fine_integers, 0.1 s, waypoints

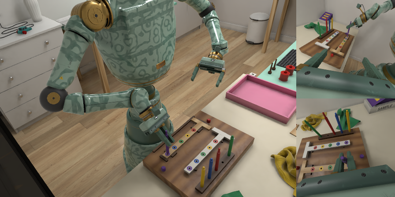R 392 -229 900, 71 5 -70, 7 -100 -1, 11. L 302 129 945, 22 -89 -39, -97 -24 0, 110. Base. Camera 799 -661 1588, -59 51 -62, 70 71 -9
39192,-22938,89955,-28649,-915,-12092,1078,30211,12900,94546,17061,-13447,11321,11000,0,0,0

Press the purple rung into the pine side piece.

39205,-22954,89893,-28654,-925,-12093,0,30231,12922,94623,17062,-13449,11319,11000,-15,-2,4
